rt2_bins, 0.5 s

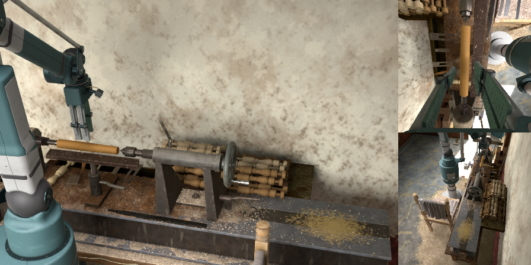R 221 445 287, 4 4 -100, -46 -89 -6, 54. Camera 246 -1465 1274, 19 86 -48, 97 -23 -1

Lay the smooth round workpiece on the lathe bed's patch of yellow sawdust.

0 128 129 117 126 128 128 172
